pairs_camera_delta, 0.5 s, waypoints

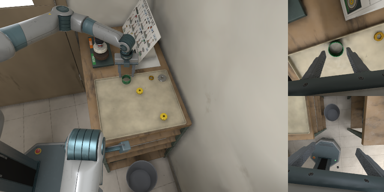R -147 240 635, -8 51 85, 7 86 -51, 128. L -108 -131 1180, -8 51 86, 99 -1 10, 65. Base. Camera 1020, 8 -51 -85

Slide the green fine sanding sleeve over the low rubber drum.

R: position x=+0 y=+0 z=+0 | L: position x=-4 y=+24 z=+40 | base forward=+0 left=+0 turn_left=+0.0
